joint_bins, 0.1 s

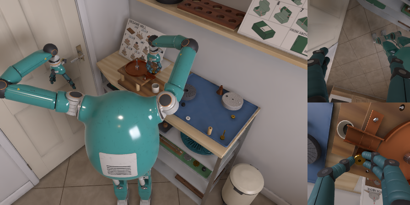R joints 125 53 -116 91 -57 68 155, 496 -154 148, 0 1 -100, 30 95 1, 14, tips 0 -16 145, 12 15 145, -12 16 147. L joints 80 121 -49 131 -57 94 -74, 251 378 239, 0 -1 -100, -35 -94 1, 126, tips 0 75 145, 12 -74 147, -12 -74 147. Torso joints 480. Base. Camera -797 -186 1198, 69 2 -73, 2 -100 0

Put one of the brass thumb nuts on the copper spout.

127 128 129 127 127 128 123 0 128 118 135 128 136 132 128 137 133 128 128 128 128 128 128 128 255 128 128 128 128 128 128 128 128 128 128 128 128 128
